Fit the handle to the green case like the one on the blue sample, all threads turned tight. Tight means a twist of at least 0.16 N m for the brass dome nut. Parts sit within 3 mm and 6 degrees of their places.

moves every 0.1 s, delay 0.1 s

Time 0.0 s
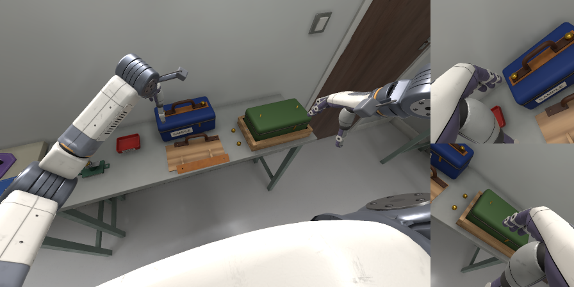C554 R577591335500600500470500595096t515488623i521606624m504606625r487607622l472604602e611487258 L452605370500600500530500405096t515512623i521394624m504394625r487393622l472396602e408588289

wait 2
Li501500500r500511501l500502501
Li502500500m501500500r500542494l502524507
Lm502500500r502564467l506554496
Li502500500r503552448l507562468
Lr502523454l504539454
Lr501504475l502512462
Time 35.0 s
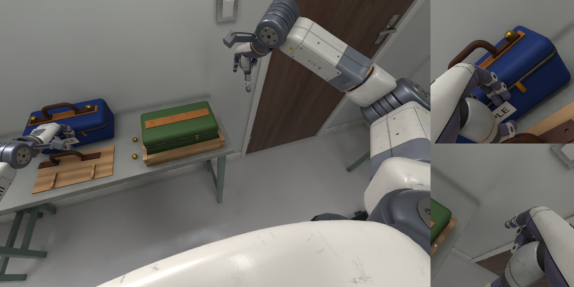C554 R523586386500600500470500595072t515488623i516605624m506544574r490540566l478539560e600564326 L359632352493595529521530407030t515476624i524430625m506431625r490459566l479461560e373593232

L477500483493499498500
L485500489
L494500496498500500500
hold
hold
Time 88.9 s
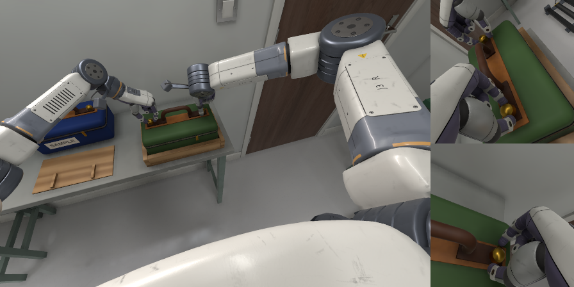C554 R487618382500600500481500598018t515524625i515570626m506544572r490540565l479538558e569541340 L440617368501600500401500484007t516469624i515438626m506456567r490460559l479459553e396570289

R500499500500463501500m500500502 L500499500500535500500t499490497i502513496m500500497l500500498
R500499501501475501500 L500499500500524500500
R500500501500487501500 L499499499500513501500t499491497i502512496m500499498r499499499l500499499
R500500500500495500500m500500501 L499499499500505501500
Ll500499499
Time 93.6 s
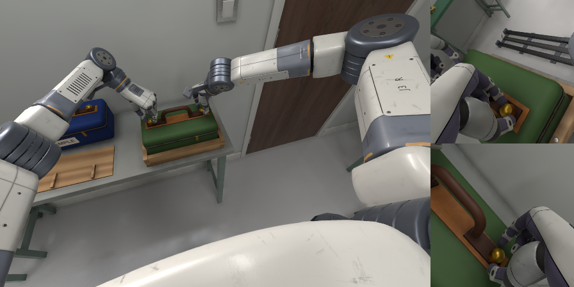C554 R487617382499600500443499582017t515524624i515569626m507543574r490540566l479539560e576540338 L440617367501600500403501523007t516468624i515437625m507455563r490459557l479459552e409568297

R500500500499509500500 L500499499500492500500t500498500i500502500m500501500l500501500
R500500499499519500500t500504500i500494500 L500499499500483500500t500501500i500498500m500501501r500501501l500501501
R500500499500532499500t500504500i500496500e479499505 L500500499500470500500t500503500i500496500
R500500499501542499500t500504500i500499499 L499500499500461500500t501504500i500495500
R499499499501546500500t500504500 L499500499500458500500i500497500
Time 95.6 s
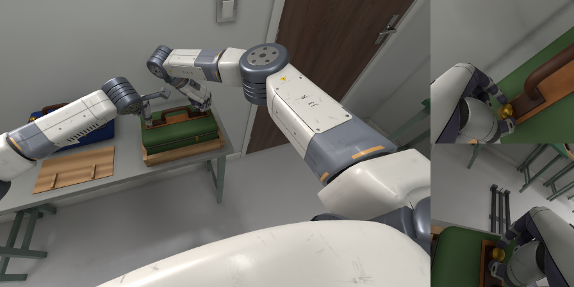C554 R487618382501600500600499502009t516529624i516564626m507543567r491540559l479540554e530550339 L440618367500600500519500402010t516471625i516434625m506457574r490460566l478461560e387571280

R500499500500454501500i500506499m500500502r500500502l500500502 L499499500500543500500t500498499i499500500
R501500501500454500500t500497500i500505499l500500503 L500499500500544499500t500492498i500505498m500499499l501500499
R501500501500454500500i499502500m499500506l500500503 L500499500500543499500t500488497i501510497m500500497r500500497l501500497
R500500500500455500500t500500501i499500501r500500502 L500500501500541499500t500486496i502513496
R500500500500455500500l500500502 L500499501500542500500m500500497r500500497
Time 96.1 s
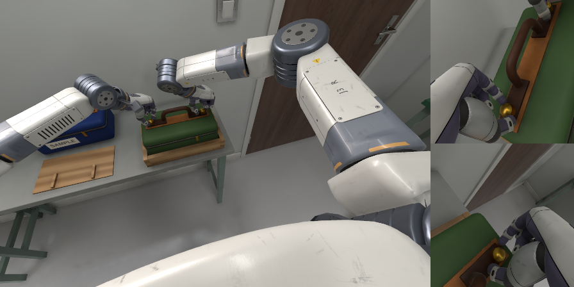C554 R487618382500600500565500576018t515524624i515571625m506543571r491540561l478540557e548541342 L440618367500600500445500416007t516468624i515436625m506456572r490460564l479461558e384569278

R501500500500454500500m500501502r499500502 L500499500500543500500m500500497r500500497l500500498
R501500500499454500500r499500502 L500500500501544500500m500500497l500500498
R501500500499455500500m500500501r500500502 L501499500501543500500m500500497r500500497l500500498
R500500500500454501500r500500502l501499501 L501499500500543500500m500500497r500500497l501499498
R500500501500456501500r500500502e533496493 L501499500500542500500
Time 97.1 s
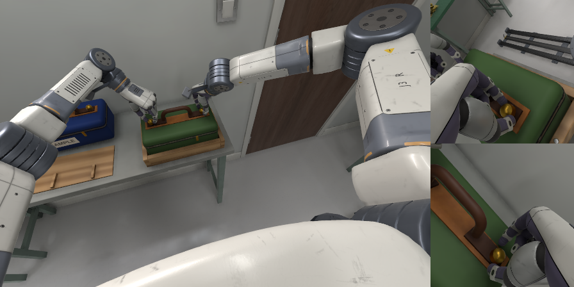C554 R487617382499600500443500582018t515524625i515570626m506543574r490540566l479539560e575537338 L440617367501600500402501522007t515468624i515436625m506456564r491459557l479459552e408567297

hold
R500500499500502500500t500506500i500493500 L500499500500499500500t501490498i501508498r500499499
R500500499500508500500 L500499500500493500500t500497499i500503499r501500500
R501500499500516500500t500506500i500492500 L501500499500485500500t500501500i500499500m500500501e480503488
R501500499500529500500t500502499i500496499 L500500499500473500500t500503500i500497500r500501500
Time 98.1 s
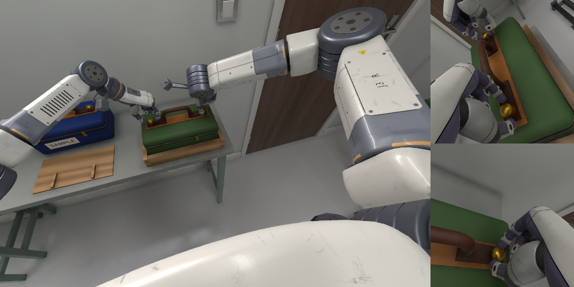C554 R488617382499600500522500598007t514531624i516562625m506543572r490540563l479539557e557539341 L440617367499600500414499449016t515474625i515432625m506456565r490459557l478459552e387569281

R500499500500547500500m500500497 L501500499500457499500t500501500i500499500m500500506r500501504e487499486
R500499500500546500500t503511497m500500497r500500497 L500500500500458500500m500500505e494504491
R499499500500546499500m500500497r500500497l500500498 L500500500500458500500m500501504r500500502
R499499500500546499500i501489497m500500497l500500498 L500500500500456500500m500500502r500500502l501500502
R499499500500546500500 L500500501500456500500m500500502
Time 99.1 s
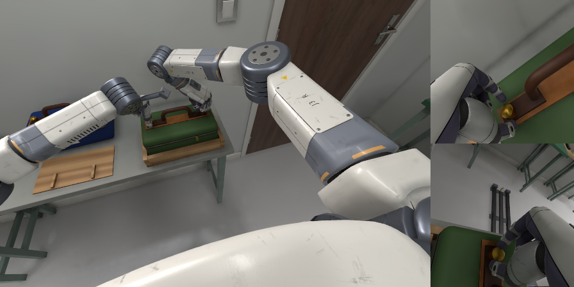C554 R487618382500600500599500488008t515531624i516562625m506544564r490541557l479541551e526552337 L440617367501600501532501405015t515474625i515432625m507457574r490460566l479461560e390573282

R500499500500472500500t499497500i499503500 L499500499500525500500t500495500i500504500e487494490
R500499500500460500500t499495500i499505500 L499500500500536500500
R500500500500455500500t499494500i499506500m500500502r500500503l500500502 L500500500500542500500t499500500i500504500
R500500500500454500500t500497500m500500502 L500499500500544499500t500498499i500501500
R501501500500454500500t501499500i500502500m500498504r500499503l501499505 L500499500500543499500t500493498i501506498m500500498r500499499l500500499
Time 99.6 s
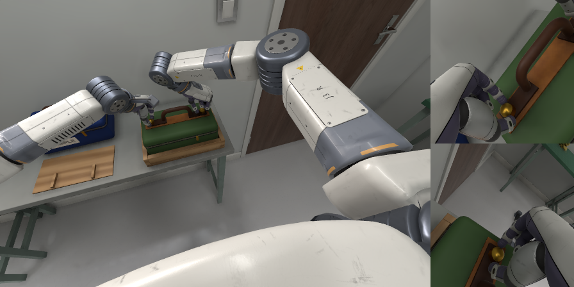C554 R487617382500600501588500547017t514525624i515569626m506544566r491540559l478540553e540544341 L440617367499600500476500403009t515470625i515435626m507457574r490460566l479461560e384570277

R501500500499455500500m500498504r499501504l500500503 L500500501500542499500t501488496i502511496m500500497r500500497l501500497
R500500500499455500500m500499504r499501504l500500503 L500500501500542499500t501487496i502513496
R500500500500455500500l500500502 L500499501500542500500t500487496i501511497m500500497r500500497
R500501500500455501500m500501502r500500502 L501500500500543500500t499489497m500500497r500500497l500500498
R501500500500454501500m500501502 L501500500500544500500t499490497i501510497m500500497l500500498
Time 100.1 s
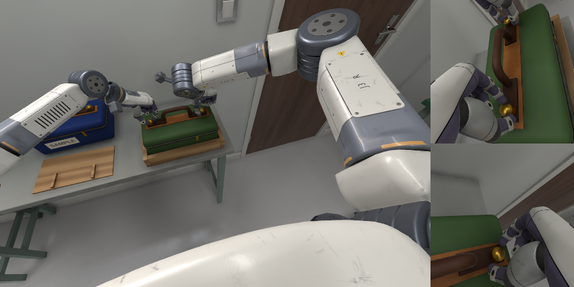C554 R487617382500600500523500597017t515524624i515570626m507542571r490540565l478539558e560539341 L440617367500600499415500447006t517468624i515436625m507457571r491460562l479461557e390571283

R501500500500454500500r500500501l501500501 L501499500500543500500t499491498i502509498m500500497r500500497l500500498
R501500501500454500500m500501502e534495493 L501499500500543500500t499493498i501507498m500500497r500500497l501499498
R501500501500463501500l500500501 L501499500500535500500t499491497i501508498m500500497l500499498
R500499501500475501500 L500500500500525500500t499489497i501509498m500500497r499499498l500499498
R500500501500487501500 L500500500500513500500t499487496i501510497m500500497r499499498l500500498
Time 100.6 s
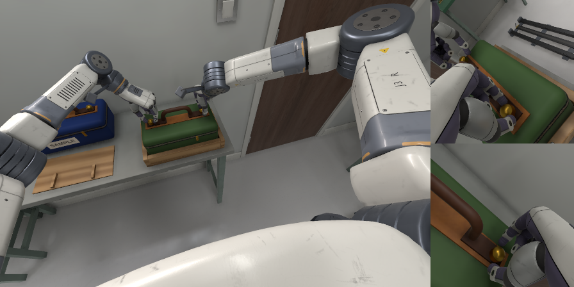C554 R487618382500600500450500586017t515524624i515570626m507543574r490540566l479539559e574537338 L440617367501600500401501515007t516469624i515437625m507457566r491460559l479460553e406568296

R500499501500495500500 Li502510497m500499498l500499498
L500500500500501501500m500499498r500499499
Lt499491497i501506498
Rt500503500i500495499 Lt499494498i500503499
R500500500500506501500t500504500i500494500 L501500500500494500500t500498500i500501500
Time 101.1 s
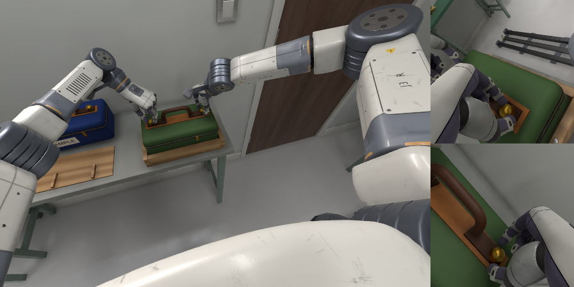C554 R487617382500600500443500582017t515524624i515570626m507543574r490540566l478539560e575537338 L440617367501600500403501522007t516469624i515437625m507455563r490459557l478459551e408567297

R500501500500514500500t500504500 L501500500500487500500t500501500i501500500m500500501e483502491
R500501499499527500500t500504500i500496500 L500500500500475500500t500502500i500498500r500501500
R500500499499539500500t500503500i500496500 L499500500500464500500t500503500i500495500
R499500499500545500500t500503500i500498499 L499500499500458500500
R499500500501547499500t501503499i501493498 L499500499501457500500i500498500
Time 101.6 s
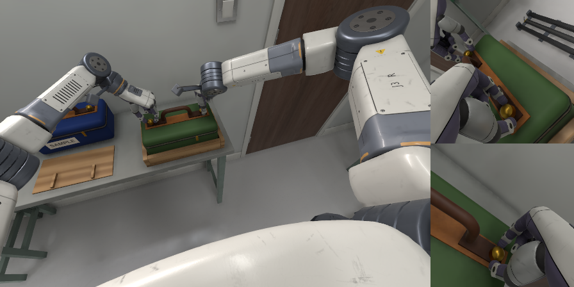C554 R487617382499600499485500599010t515529624i515565626m507543574r490540566l478539560e566539340 L440617367500600499402500481013t515472624i516433625m507455564r490459557l478459551e394571286

R500500500500547499500t501507498i502489497m500500497r500500497l501500498e457502504 L500500500501457500500t500503500m500501504r500501502l500501503e472498475
R500500500500546499500t501511496i502487496 L500500500500457500500i500499500m500501507r500499505
R500500499500546499500t501511497m500500497r500500497l501500497 L501499500500458499500m500501507r500500505l501502504
R500500499500546500500t502512497m500500497r500500497l501500497 L501500499500458499500m499500506r500500503l501501504e492503490
R499499499500546500500m500500497 L500500500500458500500m499500504r500500502l500501504
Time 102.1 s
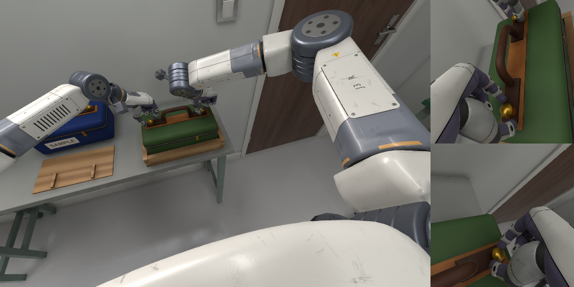C554 R487618382499600500564500577007t515530624i516562625m507543571r490540563l479539557e545542341 L440617367500600500444500417016t515475624i516431625m507457571r490460561l479460555e383570277

R499499499500546499500m500500497r500500497l500500498 L500500500500457500500r500500502l500500504
R499500500500546500500m500500497r500500497l500500498 L500499501501457500500l500500502
R500500500500546500500 L500500500501456500500r500500502l500500501
R500499500500538500500i502488497m500500497r500501497l500501498 L500499501500464500500i499500500r500500502
R500499500500526500500t502510497i502489497l500500498 L500500501500475500500t499497500i499501500r500500502
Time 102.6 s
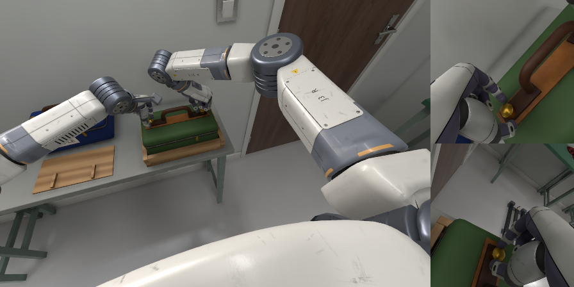C554 R487618382500600500600500503007t515531624i515562625m507544567r490540559l479539554e528551338 L440617367500600501517501401017t515476624i516431625m506457573r490460564l478461559e388573281

R500500500500509500500t501504499i501495499m500500499r500500499l500500499 L500500500500490501500t500495500i500503500
R500499500500492500500t500499500i499500500m500500502r500499501l500499501 L500500499499506501500t500495500i500504500
R500499500500475500500t500497500i500503500m500500502 L499500499499523500500t500495500i500504500
R500500500500462500500t500496500i500504500 L499501500500535500500t500496500i500504500
R500500500500455500500t499496500i500504500r500500501 L500500500500541500500t500501500i500504500
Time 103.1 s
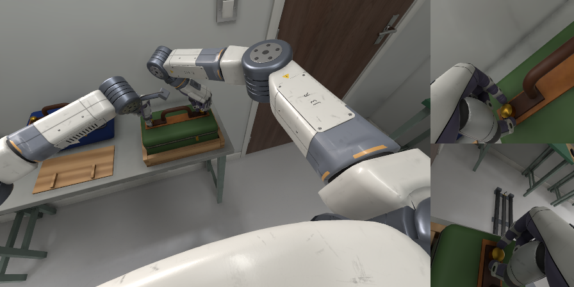C554 R487617382500600500599500512011t515529624i515565626m507544567r490540559l478539553e532549340 L440617367500600500510500401010t515470625i515434625m506457573r490460566l478461559e386573279

R500500500500453500500t500497500 L500500500500544500500t500499500i499500500
R501500500500454500500m500500501r500500501l501500501 L500499501500543499500t500495499i500504499
R501500500500454500500t500499500i500501499m500500502r500501503l501500502 L500499501500543499500t500489497i501509497m500500497r500500497l501500498
R500500500500454500500r500501503 L500499501500544499500t501487496i502512496
R500500500499454500500i500501500m499500502r500499503l500500502 L500499501501543499500m500500497l501499497
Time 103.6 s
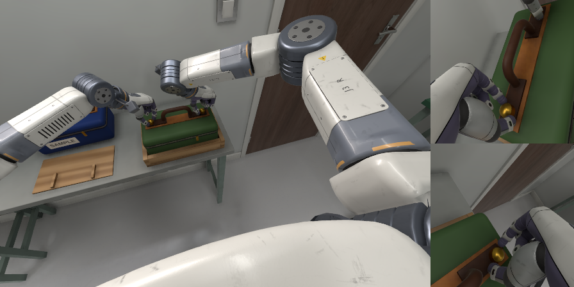C554 R487617382500600501556499583016t515525624i515568625m507544568r490540561l479539555e551540342 L440617367500600499437499422007t516468624i515436625m506457572r490460564l479461558e385571279

R500500500499454500500t500499500m499500505r500500502l500500502 L500499500501544499500t500488496i502512497m500500497r500500497
R501500500500454501500m500500502r500500502 L501499500500544500500m500500497l501500498
R501501500500454501500m500500502r500500502l500500502 L501499500500544500500m500500497r500500497l500500498
R501500501500454501500m500500502r500500502 L501499500500543500500e537487531
R501499501500462501500l500500502 L501499500500536500500m500500497r500500497l500500498
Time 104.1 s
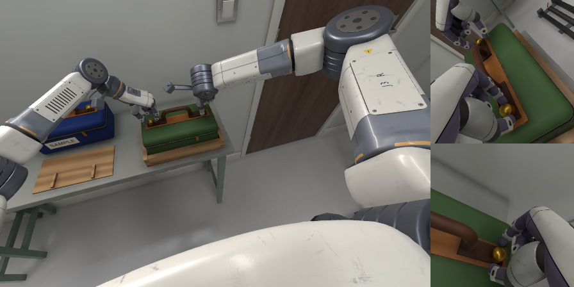C554 R487618382500600500475500597017t515524624i515569626m506543572r490540564l478539558e571538339 L440617367501600500401501490007t515468624i515436625m506457568r491460560l479460555e400570291

R501499501500473501500m500500502r500501501 L501499500500526501500
R500500501500485500500 L500499499500515501500m500500497r499499498l500499498
L500499499
R500500500
Lt501486496i501510497m500499499r500499499l500499499
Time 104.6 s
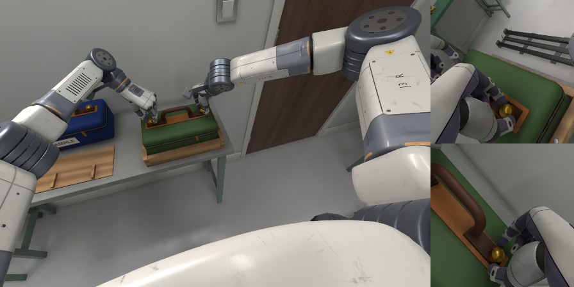C554 R487618382500600500443500582017t515524624i515569626m506543574r490540566l478539559e575538338 L440617367501600499403501522007t515469624i515437625m506457564r490459558l479459552e408567297

hold
hold
R500500499500507500500t501504501i500495500 L500499500500493500500t501491498i501507498
R500500499500517500500 L501499500500484500500t500498500i500502500
R500500499500530500500t500504500i500495500e482499504 L500499500501472500500t500502500i500498500
R499499500500540500500t500505500i500495500 L500500500501463500500t500503500i500496500
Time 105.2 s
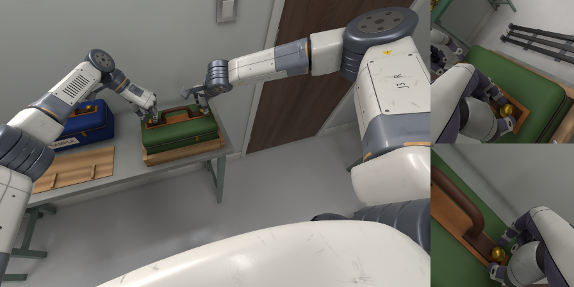C554 R487618382500600500458500591012t515527625i515565626m506543574r490540566l478539559e571538339 L440617367500600499400500506009t514470625i515437625m506456563r490458557l478458552e401570292

R499499500500545500500t500504499i500495499 L499500499500458500500t501504499i500495500e463506470
R499499500500547500500t501509497i501491497m500500498r500500498l501500498 L499500500500457499500
R500500500500547499500t501512496i502488496m500500497r500500497 L500500500500457499500t501503500m500501502r500501502l500501501
R500500499500547499500m500500497l501501497 L501501499500457500500t500502500i500499500m500501506r500502503l500502504
R500499499500547499500t502512497i502489497m500500497r500500497 L500500500500457500500r500501506l500501504
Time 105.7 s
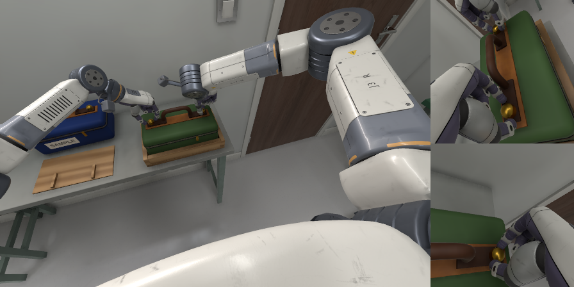C554 R487618382499600500538500592007t514531624i516562625m506543572r491540564l479539558e552541342 L440617367500600500423500436016t515475624i515432625m506456564r490459558l478459552e386571279

R500500500500545500500m500500497r499500497l501500498 L500500500501458500500t500501500i500499500m500500506r500500504l500501502
R500500500500545500500m500500497l500500498 L501500500501458500500m500500505r500501503l501502503e497494499
R500499500500545500500m500500497r500500497l500500498 L501499500500458500500m500500505r500500502l501501504
R499499500500546499500 L500499501500457499500m500500502r500500502
R499500500500546499500t503512497m500500497r500501497l500501498 L500500501500457500500m500499502r500500502
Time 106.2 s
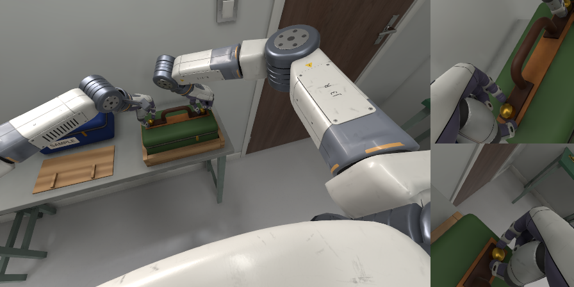C554 R487618382500600500594500533007t514531624i516562625m507543567r490540560l479540554e534549340 L440617367500600500489500401017t515476624i515430625m506457573r490460563l479461558e385569279

R500500500500536500500 L500500500500465500500r500500502
R500499500500524500500t502509498i500490497m500500498 L500499500500477500500t500496500i500504500
R500499500500506500500t500503499i500496499m500500501r500500501l500499500 L500500500500494500500
R500500500500489500500t499499500i500501500r500499501l500499501 L500501500500509501500t500496500i500504500
R500500500500472500500t500497500i501503500 L499501499500525500500t500496500i500505500
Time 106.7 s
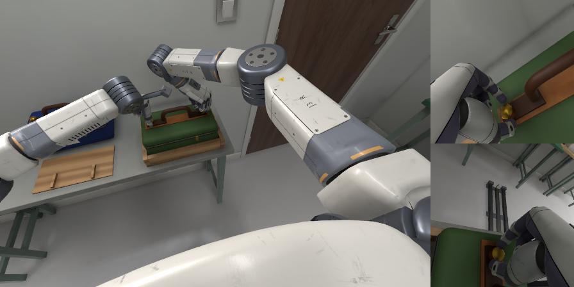C554 R487618382500600500600500491008t515531624i516563626m507543565r490541558l478540553e527552338 L440617367500600501528501404013t515473624i515433625m506456574r490460566l479461559e389571282

R500499500500460500500t500495500i501505500m500500501 L500500499499537500500t500499500e484493486
R500499500500454500500t500494500i500506500m500500502r500500502l501500502 L499500500500542500500t500499500i500502500
R501500500500453500500t500496500i499504500m500500506l501499504 L500500500500543500500t500494499i501507498m500500498r500499499l500500499
R501501500500455501500m500500506r500501504 L500499500500543499500t501489497i502511496m500500497r500500497l500500497
R500500500500456501500i499500500m500500505r500500504l500500504 L500499501500542499500t501489497i502513496l501500497
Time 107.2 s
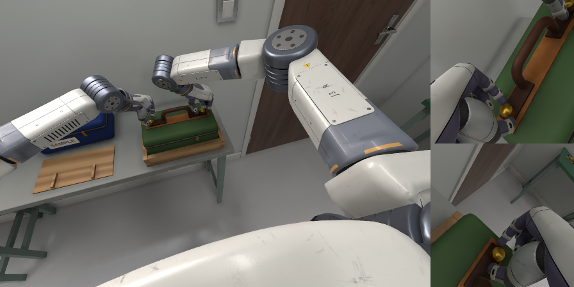C554 R487618382500600500579500562017t515524624i516570626m507543570r490540561l479539556e544543341 L440618367499600500462499408009t515469624i515436626m506456573r490460565l479461559e383569277

R500500500500455500500r500500504l500500502 L500499500500542499500t501488497i502513496m500500497r500500497
R500500500500455500500r500500502l500500502 L500498500501542500500m500500497r500500497l501499498
R501500500500454500500m500500501r500500502 L501499500501544500500m500500497l500500498
R501500500500454500500 L501499500500544500500t500491497i501511497m500500497r500500497l500500498
R501500500499454501500 L501499500500543500500t500495498i501507498m500500497r500500497l500500498
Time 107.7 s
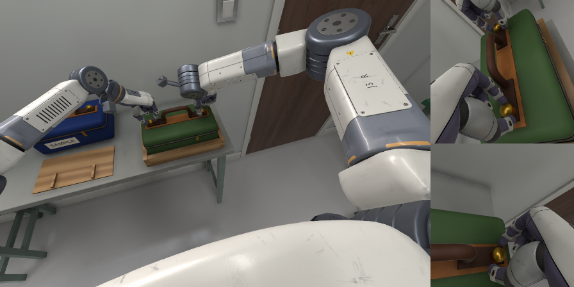C554 R487618382500600500507500600018t514524624i515570626m507543574r490540565l479539559e564539341 L440618367500600500408500461007t516469624i516437625m507456569r490460561l479460555e393571285

R501500500499455501500e534495493 L500499500500543500500t500496499i501506499m500500497r500499498l500499498
R501499501500463501500 L500498500500535500500m500500497
R500499501501475501500 L500499499500524500500t500494498i501507498r499498499l500499499
R500500500500486500500 L499499499500513500500t500491498i501507498
R500500500500495500500 Lt500492498i501506498m500499499l500499499
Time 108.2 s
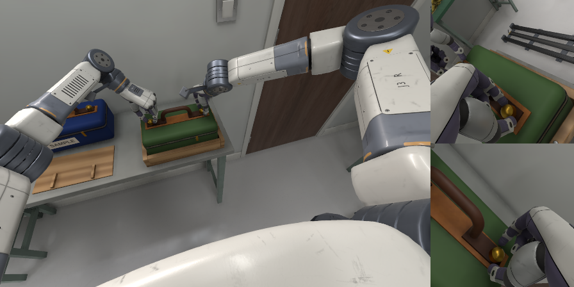C554 R487618382500600500445499583018t514524624i515570626m507543574r490540566l479539560e575537338 L440617367501600500402501521009t516471624i516438625m507456565r490459558l479459552e407567297

L500499500500501501500t500494499i501504499
Lm500500501l500500501
R500499500t501503500i500496500 Lt499495499i500504499
R500500500500506500500t501504500i500494500 L500500500500494500500t500498499i500502499m500500501l500500501
R500500500500515500500t500504500i500494500 L499500500500487500500t500500499i500499500m500500499l500500499e482502489
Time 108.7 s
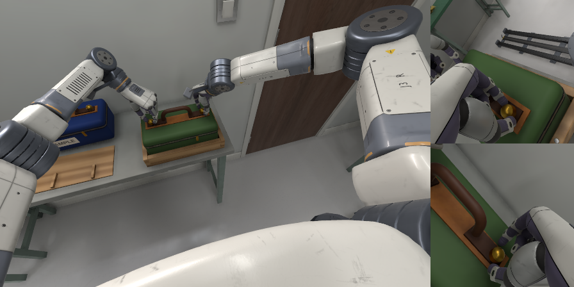C554 R487617382500600500444500583015t515525624i515568626m507543574r490540566l479539560e575538338 L440617367500600500402500522009t516470624i515437625m507456565r490458558l478459553e407567296

R500500499499527500500t500504500i500494499 L499500500500475500500t500502500i500497500
R499500499500538500500t500503500 L499500499500464500500t500504500i500495500m500500499
R499500499500545500500t500504500i500499499 L499501499501459500500
R499499500500547499500t501502499i501496499e460501506 L499500499501457500500t500503500i500497500m500500503r500500502l501500501e466502471
R500500500500547499500t501506498i502491498m500500498r500500498l500500498 L501500500500456499500t500502500m500500506r501502503l500500503
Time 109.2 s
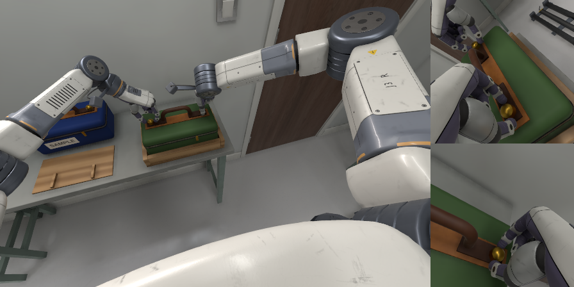C554 R487617382499600500502500600009t515530624i515564625m507543574r490540566l479539560e562539341 L440617367499600500406499466016t515474624i515432625m507455564r490458558l478459552e390570284

R500500500500547499500t501511497i502487497m500500497r500500497l501500497 L501499500500457499500r501503504l500501503
R500500500500546500500m500500497 L501500500500458499500m499500506r500502504l501503504
R499500499500545499500t501512497i501488496m500500497r500500497l501501497 L501500500501458500500m500501504r500500502l501502503e492503490
R500500499500545499500t502512497m500500497r500500497 L501500500500458500500m500501504r500500502l501501503
R500500499500546500500m500500497l501500498 L500500500500457500500m500500502r500500502
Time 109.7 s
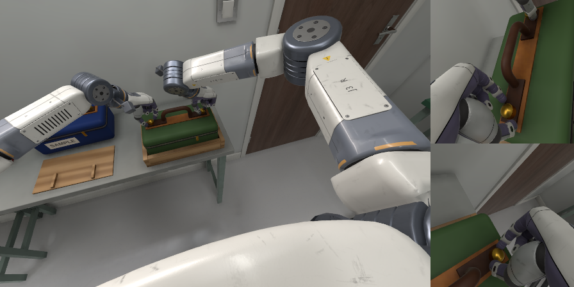C554 R487618382500600501576500565007t514530624i516562625m507543570r490540562l479539556e541545341 L440618367500600500457500410017t515476624i516431625m506456572r490461563l479461557e384570277

R500500500500546500500t502511497i502489497m500500497r500500497l500500498 L500499501500457500500l500500502
R499500500500546500500t502507498i501493498m500500497l500500498 L500500500500457500500r500500502
R499500499500538500500m500500497r500501497l500500498 L500500500501463500500r500499501
R500500499500526500500i501492498 L500500500500474500500t500498500i500501500r500499501
R500500500500509500500t500503499i501496499m499500500r499500500 L499500500500490500500t500496500i500504500
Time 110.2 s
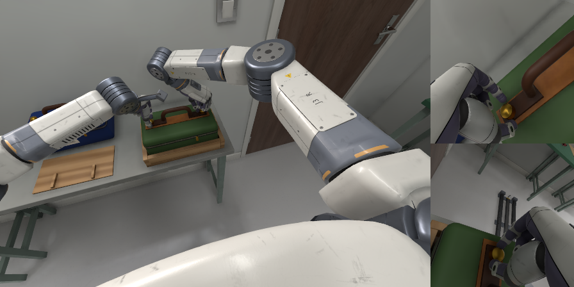C554 R487618382500600500600500493008t516530624i516563625m507543566r491541558l479540553e527552338 L440617367500600501527501404017t515476624i516431625m506456574r490460565l479461559e390573282

R500500500500492500500t499500500i501500500m500500502r500499501l500500501 L499500500500507501500t500496500
R500500500500476500500t499497500i500502500 L499501500499523501500t500496500i500504500e488494491
R500500500500463500500t499495500i500504500 L500500500499535500500t500496500i500504500
R500500501500455500500t499494500i499506499m500500502r500500502l500500502 L500499500500541499500i500504500
R500500501500453500500t500496500m500500505l500500503 L500500500500543499500i500503499
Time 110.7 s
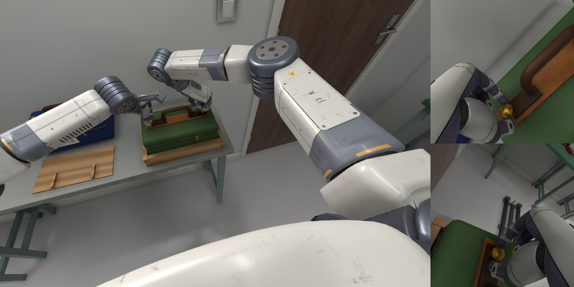C554 R487617382500600500596500528013t515527624i516566626m507543567r491540559l479539554e536547340 L440617367500600500495500400009t516470624i516436625m506456574r490460566l479461559e385570278

R501500500500455500500i499503500m499500505r499501504l500500503 L500500500500542500500t500494498i501508498m500500498r500500498l500499499
R501499500500456500500m499500505r500500504l500500503 L500500500500541500500t501489497i502512496m500500497r500500497l501500497
R501500500500455500500i500499500r500500504 L500500500501542499500m500500497l501499497
R500500500500454500500i500499500r500500502l500500502 L500500500500543499500t500488497i502513496m500500497r500500497
R500500500500454500500r500500502 L500499500500544500500m500500497r500500497l501499498
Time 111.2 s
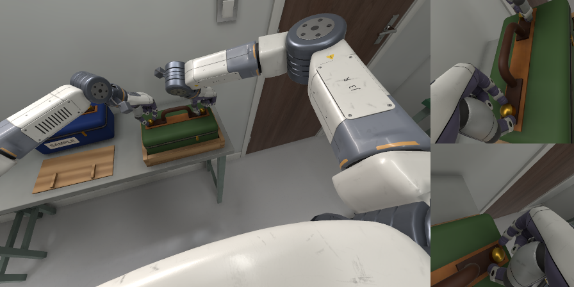C554 R487617382500600500543500590018t515524624i515570625m506543573r490540564l478539558e555540342 L440617367500600500427500432007t516469624i516437625m506456571r490460563l479461556e387571280

R500500500499454501500l501500501 L500499500500544500500m500500497l500500498
R501500500499454501500l501500501e539493494 L500500500500544500500m500500497r500500497l500500498
R501500500500454501500 L500500500500543500500
R500499500500461501500 L500499500501537500500m500500497r500499497l500499498
R500499501500472501500 L501499500500527500500
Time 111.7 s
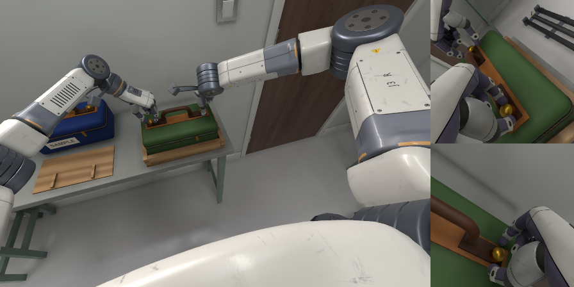C554 R487618382500600500461500592018t515524624i515570625m506543574r490540566l479539559e573538339 L440617367500600500400500503007t515469624i516437625m507456567r491460559l479460554e403569294

R500500501500484500500 L500499500500515500500
R500500501500494500500 L500499500500506500500m500499498r499499499l500499498
hold
hold
R501500500500502500500i500499500 L500500500500499501500i501511497m500500499r500499499
